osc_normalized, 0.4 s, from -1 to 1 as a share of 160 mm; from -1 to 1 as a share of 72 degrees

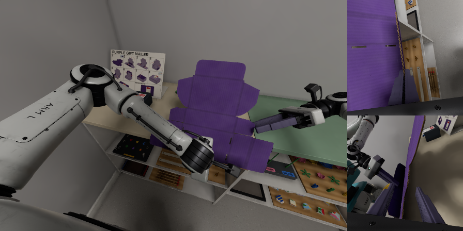R 536 -215 986, -25 86 -44, 85 -2 -53, 55. L 417 -51 865, 47 -22 -85, -87 2 -49, 2. Base. Head 15 42. Camera 150 21 1330, 72 19 -67, 26 -97 0

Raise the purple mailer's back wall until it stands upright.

[0.018, 0.475, 0.004, 0.000, 0.000, 0.000, 0.14, -0.005, 0.002, 0.001, 0.000, 0.000, 0.000, 1.00, 0.000, 0.000, 0.000, 0.000, 0.000]
